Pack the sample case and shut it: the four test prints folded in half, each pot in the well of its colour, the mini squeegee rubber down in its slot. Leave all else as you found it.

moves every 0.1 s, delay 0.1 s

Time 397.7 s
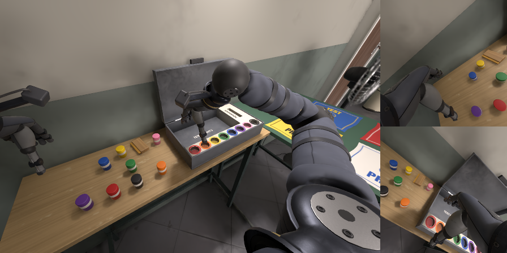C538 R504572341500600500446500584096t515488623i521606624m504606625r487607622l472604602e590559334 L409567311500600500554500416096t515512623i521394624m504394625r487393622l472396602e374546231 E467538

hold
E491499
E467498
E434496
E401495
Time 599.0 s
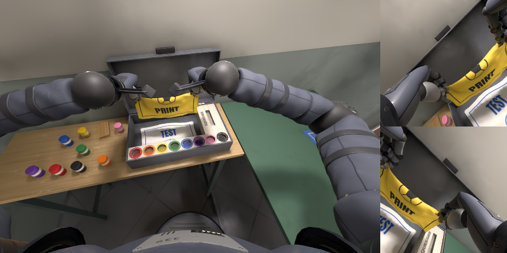C552 R504583357495595530469470590000t514541624i522550626m504549626r487547622l473549609e592567311 L454583349495595531500531405000t517454623i520442626m504449624r487450622l472449609e379556287 E500552

R486513514 L486513509
R491517513 L491517510500499500500
R495520511 L495520510
R497521510 L497520510
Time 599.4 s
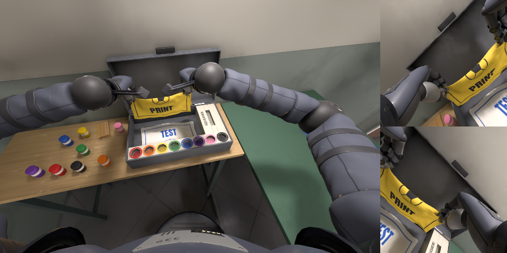C552 R498588363494595531465469589000t514541624i522550626m504549626r487547622l473549609e587570313 L448588353494595530504530405000t517454623i520442626m504449624r487450622l472449609e377557284 E500552

R499521507 L499520508
R499520505 L499520505
R500519503 L500520502
R500517501 L500518501
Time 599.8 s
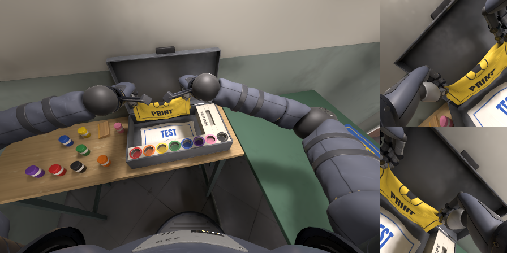C552 R497597367494595531465469589000t514541624i522550626m504549626r487547622l473549609e586575311 L447597356494595530504530405000t517454623i520442626m504449624r487450622l472449609e377561283 E500552

R500515500 L500515500
R500512500e502503498 L500512500e500501500
R500509499 L500508500
R501505500 L500505500
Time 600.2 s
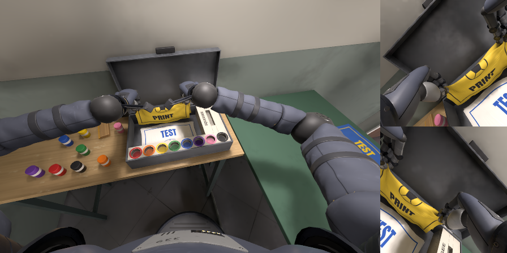C552 R497604367494595531466469589000t514541624i522550626m504549626r487547622l473549609e586578310 L447604357494595530504531405000t517454623i520442626m504449624r487450622l472449609e378564283 E500552

R500503500
hold
hold
hold
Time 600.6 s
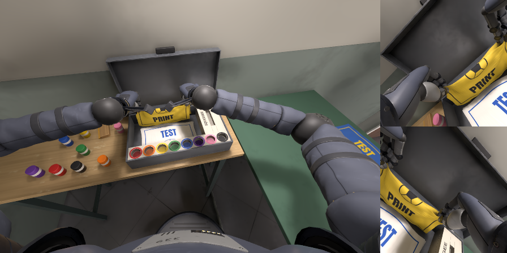C552 R497605367494595531466469589000t514541624i522550626m504549626r487547622l473549609e586578310 L447605357494595530504531405000t517454623i520442626m504449624r487450622l472449609e378564283 E500552

hold
hold
hold
hold
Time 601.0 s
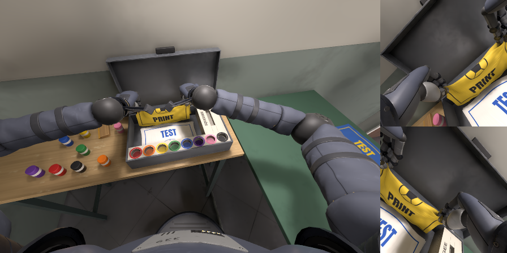C552 R497605367494595531466469589000t514541624i522550626m504549626r487547622l473549609e586578310 L447605357494595530504531405000t517454623i520442626m504449624r487450622l472449609e378564283 E500552

R500502498499500500500 L500502499
R501504497 L501504497499500500500
R501506496498499500500 L501506496498500500500
R501508495497500499500 L501508495498500499500
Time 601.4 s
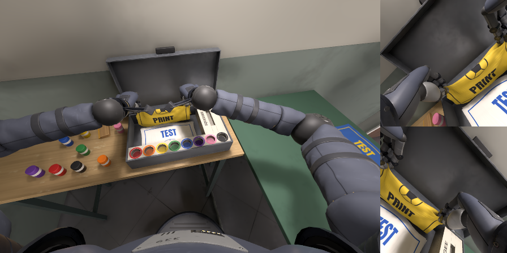C552 R497606366494595530465470589000t514541624i522550626m504549626r487547622l473549609e587579310 L447606356494595529504530405000t517454623i520442626m504449624r487450622l472449609e378564283 E500552

R502510493497500499500 L502510493497500499500
R502511491496500499500 L502511491496500499500
R502511490496500499500 L502511490495500499500
R502511489496500499500 L502511490495500499500
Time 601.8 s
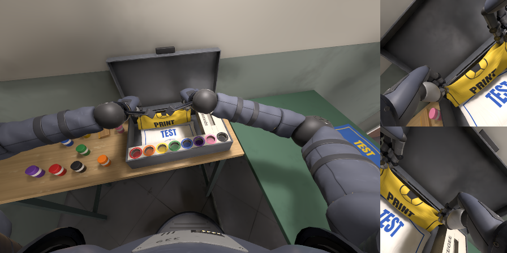C552 R497611363495597524465475590000t514541624i522550626m504549626r487547622l473549609e587581309 L448611353495597524504525403000t517454623i520441626m504449624r487450622l472449609e378566282 E500552

R502511489495500499500 L503511489496500499500
R502510490495500499500m501487493 L503510489496500499500
R502510490496500499500 L502510489496500499500
R503511489496500499500 L502510489496500499500t503469482
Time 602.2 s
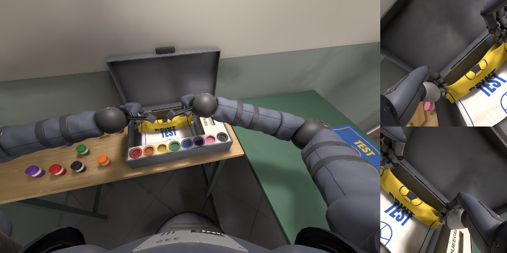C552 R498615358496598518465482592000t514541624i522550626m503549626r487547622l473549609e587582308 L449616348497598518505518402000t517454623i520441626m504449624r487450622l472449609e377567281 E500552

R503510488495500499500 L503510489495500500500
R502509488495500499500 L503510489495500500500
R502509489495499499500e502500499 L503510489495500499500
R502510489494499499500e502499499 L503510489494500498500
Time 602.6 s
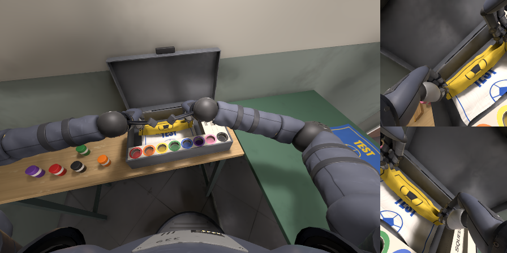C552 R499620353498599511464489593000t513541624i522550626m502549626r487547622l473549609e588584307 L450620343497599511505511401000t517454623i520441626m504449624r487450622l472449609e378568281 E500552

R502509488494500499500 L503509488494501499500
R502509488495500499500 L503509488495501499500
R502509488495499499500 L503509488495500499500
R502509488494499499500 L503508489495500499500
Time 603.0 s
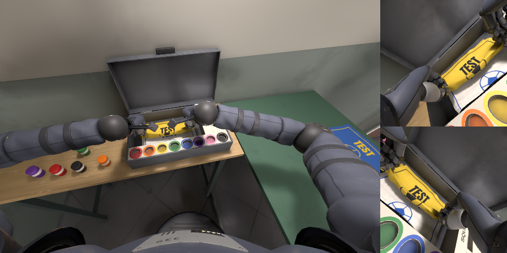C552 R500624348499600504464496593000t513541624i522550626m502549626r487547622l473549609e589585306 L452624338499600504504504400000t517453623i520441626m504449624r487450622l472449609e378569281 E500552

R502508490495500499500 L503507490495501499500
R501506492496500499500 L502506491496501499500
R501505493497499499500 L501505494497500499500
R501503495 L501504496
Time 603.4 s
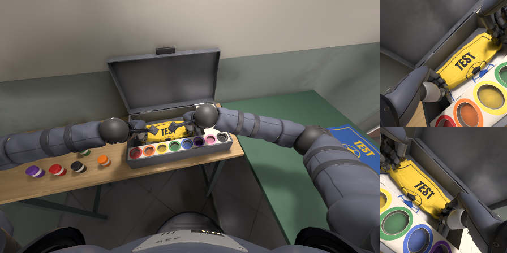C552 R501628343501600496463504593000t513541624i522551626m502549626r487547622l473549609e589586305 L453628333501600497503497400000t517453623i520441626m504449624r487450622l472449609e377570280 E500552

L501502498499500500500
L501500499
R500500500
hold
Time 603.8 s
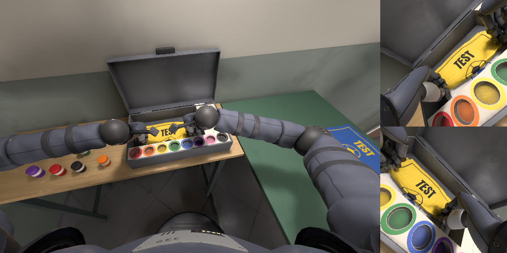C552 R501628342501600495462505593000t513541624i522551626m502549626r487547622l473549609e589586305 L453628332501600495503495400000t517453623i520441626m504449624r487450622l472449609e378570280 E500552

Rt506536481m503488494 Li500521491
Rt505526487i498486493m502494495r500504501l499504500 Lt501480489i501515494m500503498r500497500l500497500
Rt503505496i499502499m502505498r500511501l498512501 Lt499500498i501504498m500495500r500493500l499491500
Rt501490500i498508499m502513500r500515501l499513500 Lt498515501i501497499m500489501r500487500l500488500
Rt500486501i495513500m501513500r501510500l500510500 Lt497518501i500496499m500487501l500491500
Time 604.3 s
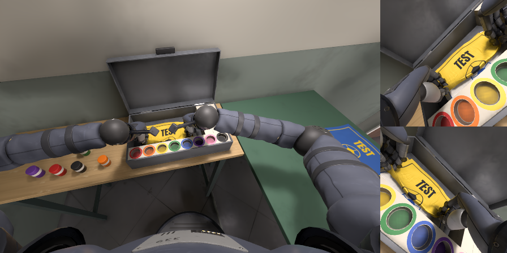C552 R501628342501600495462505593000t514542623i523554625m503555625r487556622l471559610e589586305 L453628332501600495503495400000t517456623i521440625m504445624r487443622l472441609e378570280 E500552

Rt501485502i497513500m501511500r500508499l501506499 Lt497518502i500495500m500488502r500492500l500493500
Rt500493501i499507501m501505500l501505500 Lt499507501m500496501l500496500
Rt500499500i500501500m500501500 Li500499500
Lt500498500m500502499
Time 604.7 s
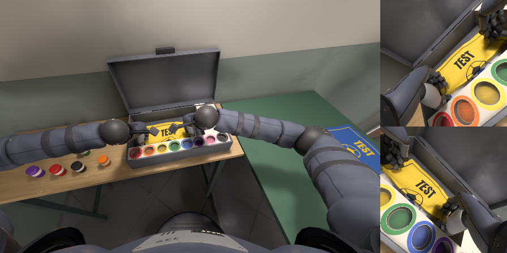C552 R501628342501600495462505593020t515529624i521564626m504565626r487564621l472566609e589586305 L453628332501600495503495400021t515471624i521436625m504435626r487436622l472434609e378570280 E500552

hold
Lt500499500m500501500
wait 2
R500498500 L500498500
R500496500 L500495500
R500492501 L500492501
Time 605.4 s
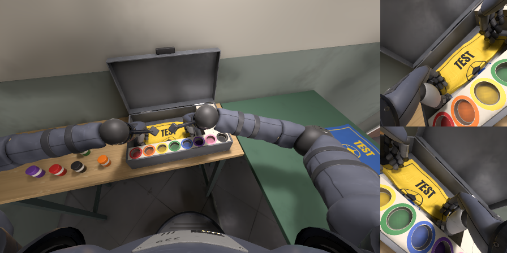C552 R501627342501600495462505593019t515530624i521564625m504564626r487564621l472566609e589586305 L453627332501600495503495400019t515470624i521436625m504436626r487435622l472434609e378570280 E500552

R500490501 L500490501
R499487501 L500487501501500500500e499492502
R499485501501500500500 L499485501
R500484502 L499484501
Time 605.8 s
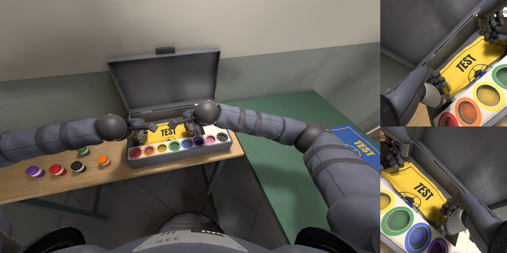C552 R501622343501600496462504593019t515530624i521564625m504564626r487564621l472566609e589583307 L453622333501600496504496400019t515470624i521436625m504436626r487435622l472434609e377567281 E500552

R500484501501500500500t500496500i500504500m500504500r500504500l500504500 L500484501t500504500i500496501m500496500r500496500l501496500
R500483501501500500500r500505500e500489505 L500484501501500500500
R500483501r500504500 L500483501502500501500l500496500
R501481501501500500500t500493500i500507500m500506500r500507500l500507500 L499481501t500507500i500494500m500493500r500493500l500493500
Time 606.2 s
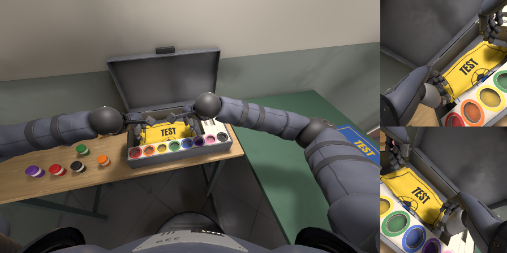C552 R501615344501600497462503593026t515526624i521567625m504568626r487568621l472570609e589579308 L453615333500600498504498400026t515474624i521433626m504433626r487432622l473430609e377564281 E500552

R501480500502500501500t500496500i500504500m500503500r500503500l500504500 L500480501501500500500t500503500i500497500m500497500r500498500l500497500
R501481500t500491500i500508500m500508500r500508500l500508500 L499481500501500500500t500509500i500491500m500491500r500492500l500492500
R500484500501500500500t500497500i500502500m500503500r500503500l500502500 L499484499501500500500t500502500i500498500m500498500r500498500l500498500
R500487501t501493500i500507500m500507500r500507500l500507500 L499487500501500500500t500508500i500493500m500493500r500492500l500493500
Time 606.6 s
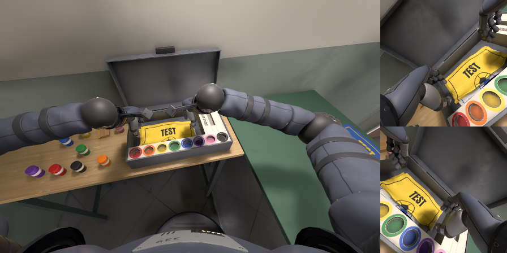C552 R501607344500600499462500593040t514519624i521575626m504575626r487575622l472577610e589576310 L452607334500600499503499400040t515481624i521425626m504425626r487425622l472423610e376562281 E500552

R500491501501500500500 L500491500
R500495500 L500495500
Rt500498500
hold
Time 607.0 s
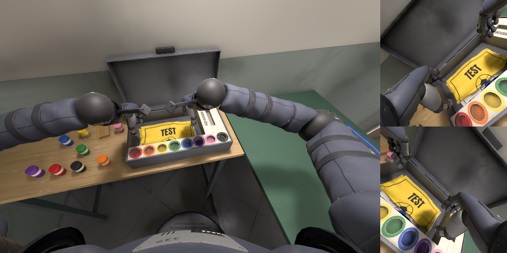C552 R501604344500600500462500593049t515514624i521579625m504579626r487580621l472582610e589575310 L452604334500600500503500400050t514486624i521421626m504421626r487420622l472419610e376561281 E500552

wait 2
B500500496
B500500489
B500500479
R502500500 L502500501 B500500470
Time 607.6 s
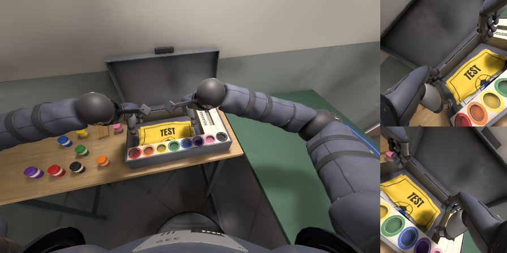C552 R501604344500600500462500593050t515514624i521579625m504579626r487580621l472582610e590575309 L452604334500600500503500400050t514486624i521421626m504421626r487420622l472419610e377561283 E500552

B500500462
B500500454
B500500448
R501500500 B500500441
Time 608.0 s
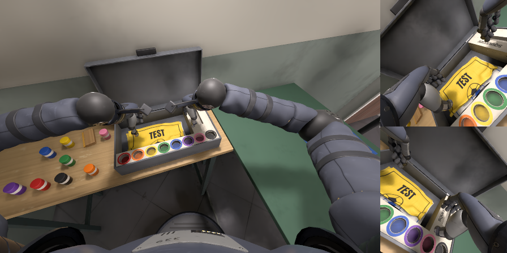C552 R501604344500600500462500593050t515514624i521579625m504579626r487580621l472582610e589575310 L452604334500600500503500400050t514486624i521421626m504421626r487420622l472419610e376561282 E500552

B500500436
L501499500 B500500430
B500500426
R501500500500501500500 B500500422
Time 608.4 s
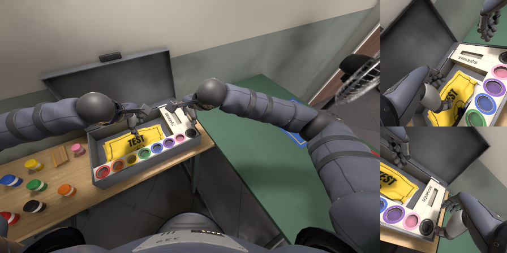C552 R502604344500600500462500593050t515514624i521579625m504579626r487580621l472582610e592575307 L453604334500600500503500400050t514486624i521421626m504421626r487420622l472419610e378561285 E500552

L501500500 B500500420
B500500418
B500500417
R500499499 B500500417
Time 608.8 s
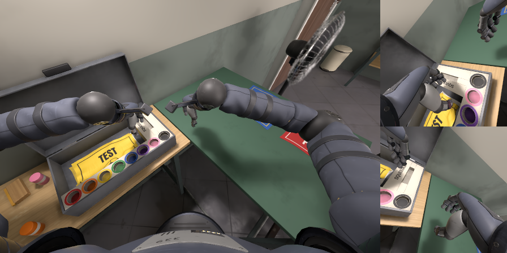C552 R502604344500600500463500593050t515514624i521579625m504579626r487580621l472582610e592575307 L453604334500600500503500400050t514486624i521421626m504421626r487420622l472419610e379561286 E500552

B500500418
B500500420
B500500422
B500500426
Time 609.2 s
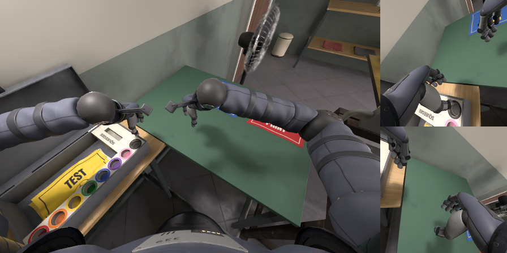C552 R502604344500600500463500593050t515514624i521579625m504579626r487580621l472582610e589575310 L453604334500600500503500400050t514486624i521421626m504421626r487420622l472419610e377561282 E500552

B500500431
B500500437
L499500499 B500500442
R499500500 L499500499501500500500 B500500448
